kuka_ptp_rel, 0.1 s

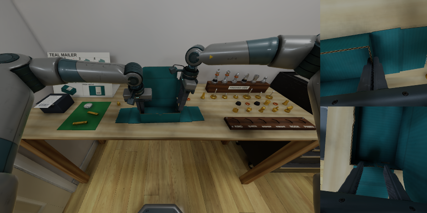R joints 114 31 -108 102 -69 74 -25, 596 -109 76, 1 13 -99, 100 1 1, 51. L joints 104 30 -100 113 86 -81 85, 594 105 29, 24 1 -97, -3 100 0, 2. Torso joints 577. Base. Head 0 40. Camera 138 0 452, 76 0 -65, 0 -100 0

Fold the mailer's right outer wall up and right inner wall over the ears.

R: PTP_REL {A1 0.31, A2 0.65, A3 0.65, A4 -0.12, A5 0.31, A6 0.88, A7 -2.57}
R: GRIP(45.7)
L: PTP_REL {A1 0.05, A2 0.03, A3 0.02, A4 0.14, A5 -0.01, A6 -0.03, A7 0.11}
L: GRIP(0.3)
